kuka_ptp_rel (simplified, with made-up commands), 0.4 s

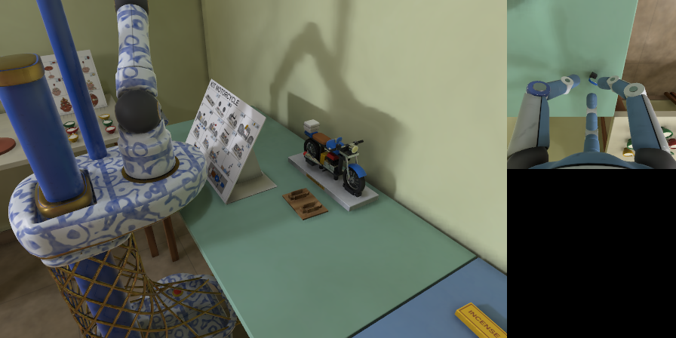R joints -70 44 8 102 -10 35 -65, 175 460 54, 0 1 -100, -86 51 0, 28, tips 0 -28 146, 16 10 146, -16 10 146. Torso joints 573. Base. Camera -70 -856 674, 40 74 -54, 87 -49 -3

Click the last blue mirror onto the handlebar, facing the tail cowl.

PTP_REL {A1 -1.41, A2 3.31, A3 -1.99, A4 -0.46, A5 1.32, A6 -3.11, A7 -1.13}
GRIP(28.1)
